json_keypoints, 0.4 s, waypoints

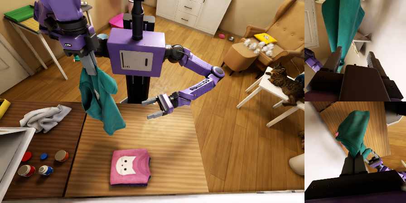R 478 -120 551, 13 12 -98, -97 21 -11, 7. L 480 74 314, 37 -93 -5, 93 37 0, 69. Base. Camera 817 48 883, -56 8 -82, -1 100 10
{"right": {"points": [461.8, -135.0, 668.7, 490.9, -123.1, 552.1, 464.8, -117.6, 549.2]}, "left": {"points": [435.2, 185.2, 319.5, 521.2, 90.6, 313.6, 438.7, 57.4, 313.5]}, "base": [0.0, 0.0, 0.000]}

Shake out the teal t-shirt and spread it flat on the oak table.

{"right": {"points": [459.2, -131.4, 667.6, 487.0, -118.3, 550.8, 460.5, -122.2, 547.2]}, "left": {"points": [438.9, 182.0, 319.1, 521.7, 84.5, 313.1, 438.1, 54.1, 313.1]}}
